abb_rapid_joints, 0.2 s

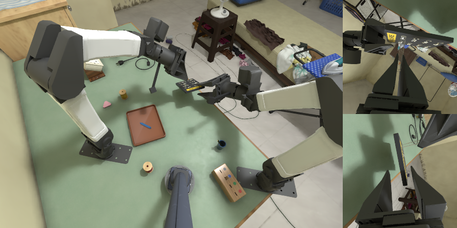R joints 24 4 145 -29 59 87, 360 -26 93, 46 78 -42, 41 23 88, 42. L joints 23 4 114 18 47 -4, 376 43 128, 20 -83 -53, 77 47 -44, 7. Camera -85 11 595, 51 10 -85, 19 -98 0
T_ROB_R: MoveAbsJ [24.3,3.7,144.6,-28.8,58.6,86.9], vmax, fine, tool0;
T_ROB_R: g_MoveTo 42.0;
T_ROB_L: MoveAbsJ [23.0,4.3,114.3,17.6,47.0,-4.2], vmax, fine, tool0;
T_ROB_L: g_MoveTo 6.9;

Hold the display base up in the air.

T_ROB_R: MoveAbsJ [24.8,6.7,143.1,-31.0,59.0,87.1], vmax, fine, tool0;
T_ROB_L: g_MoveTo 0.0;
